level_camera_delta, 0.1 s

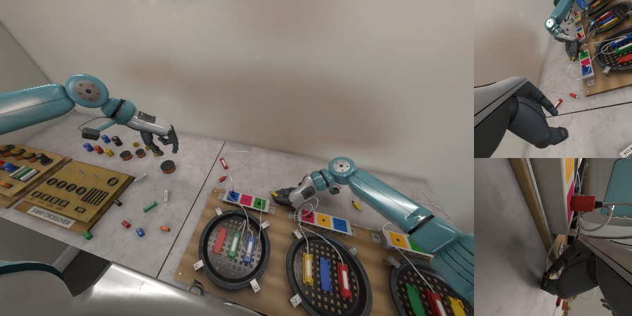R 148 523 288, -58 68 45, -61 0 -79, 0, tips 15 37 124, 16 59 126, 6 44 72. L -220 355 350, 0 100 0, -97 0 -25, 14, tips 15 -26 124, 15 -67 126, 6 -44 74. Base. Head 16 48. Camera 524, 0 74 67, 100 0 0

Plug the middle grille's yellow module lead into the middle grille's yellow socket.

R501501500500500500500t501513496i502486495m500500497 L500500500500500500499t500500499i501500499m500500500 B500500500 E499500
